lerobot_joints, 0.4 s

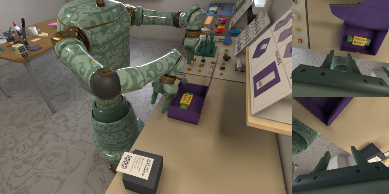R joints 96 31 -94 102 137 -133 63, 455 -182 863, -19 -32 -93, 85 -52 1, 66. L joints 92 28 -68 98 134 -136 115, 516 116 955, 1 -1 -100, -5 -100 1, 39. Torso joints 243. Base. Camera 668 -688 1360, -37 69 -63, 90 42 -7
{"right_j1.pos": 96.1, "right_j2.pos": 31.1, "right_j3.pos": -94.0, "right_j4.pos": 102.0, "right_j5.pos": 137.2, "right_j6.pos": -133.2, "right_j7.pos": 62.6, "right_grip.pos": 60, "left_j1.pos": 91.7, "left_j2.pos": 27.7, "left_j3.pos": -68.3, "left_j4.pos": 98.0, "left_j5.pos": 133.6, "left_j6.pos": -135.9, "left_j7.pos": 115.4, "left_grip.pos": 36, "t1.pos": 242.9, "forward.pos": 0.0, "left.pos": 0.0, "turn_left.pos": 0.0}

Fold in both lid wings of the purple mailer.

{"right_j1.pos": 96.7, "right_j2.pos": 32.4, "right_j3.pos": -92.5, "right_j4.pos": 103.5, "right_j5.pos": 137.9, "right_j6.pos": -133.0, "right_j7.pos": 60.8, "right_grip.pos": 60, "left_j1.pos": 86.0, "left_j2.pos": 33.1, "left_j3.pos": -58.2, "left_j4.pos": 101.6, "left_j5.pos": 134.1, "left_j6.pos": -138.4, "left_j7.pos": 91.1, "left_grip.pos": 36, "t1.pos": 242.9, "forward.pos": 0.0, "left.pos": 0.0, "turn_left.pos": 0.0}
